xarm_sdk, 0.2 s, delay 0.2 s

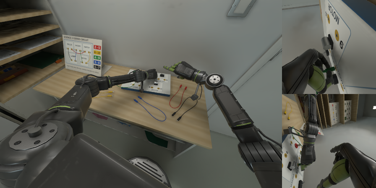R 616 82 194, 60 58 -55, -26 79 56, 72, tips 15 -12 123, 16 105 124, 6 44 74, -10 40 66, -21 39 60. L 713 247 49, 77 37 -52, -46 89 -4, 0, tips 17 -35 106, 19 -56 108, 7 -45 63, -10 -43 56, -22 -42 51. Base. Head 26 48. Camera 92 35 537, 60 30 -74, 44 -90 0
right.set_servo_cartesian([616.1, 81.6, 193.9, 134.3, 38.7, 165.4])
right.set_gripper_position(636)
right.move_thumb(15.1, -12.3, 123.0)
right.move_index(15.6, 105.5, 123.8)
right.move_middle(5.9, 43.7, 74.3)
right.move_ring(-10.1, 40.4, 65.9)
right.move_little(-21.4, 39.0, 59.7)
left.set_servo_cartesian([713.2, 246.8, 48.8, -176.0, 58.6, -149.3])
left.set_gripper_position(3)
left.move_thumb(17.0, -35.4, 105.7)
left.move_index(18.5, -56.1, 108.2)
left.move_middle(6.5, -45.3, 62.6)
left.move_ring(-10.3, -43.3, 56.2)
left.move_little(-21.9, -42.1, 50.9)
base.move(0.0, 0.0, 0.0)
head.move(26.4, 48.0)

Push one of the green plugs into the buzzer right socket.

right.set_servo_cartesian([617.1, 82.0, 193.3, 134.4, 38.6, 165.4])
right.set_gripper_position(635)
right.move_thumb(14.9, -12.0, 123.1)
right.move_index(15.7, 105.6, 124.2)
right.move_middle(5.9, 43.7, 74.2)
right.move_ring(-10.2, 39.8, 66.0)
right.move_little(-20.8, 38.6, 59.4)
left.set_servo_cartesian([711.4, 247.4, 33.2, -176.1, 58.0, -148.9])
left.set_gripper_position(0)
left.move_thumb(21.2, -53.1, 95.0)
left.move_index(21.9, -39.9, 97.2)
left.move_middle(6.5, -45.3, 62.5)
left.move_ring(-10.4, -43.5, 56.0)
left.move_little(-21.5, -42.1, 50.8)
